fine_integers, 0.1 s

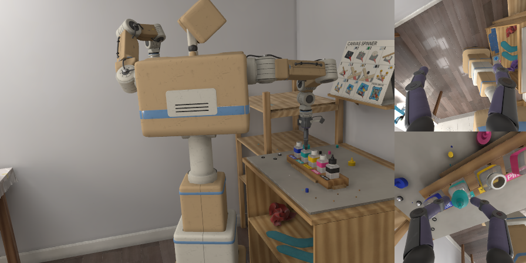R 343 -479 130, 0 0 -100, -99 17 0, 40, tips 0 -29 146, 0 28 147. L 455 280 451, 0 0 -100, 0 -100 0, 126, tips 0 75 146, 0 -74 147. Base. Camera -1441 -237 679, 96 16 -24, 15 -99 -8
34330,-47907,13014,20233,-24033,10,4037,0,-2879,14579,0,2819,14658,45493,27954,45053,-31399,-5,41,12610,0,7455,14602,0,-7404,14656,0,0,0

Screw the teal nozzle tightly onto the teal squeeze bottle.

34322,-47946,13035,25368,-18537,-12,4028,0,-2849,14576,0,2837,14656,45475,27951,45059,-31410,-5,23,12610,0,7455,14602,0,-7404,14655,-12,-9,2
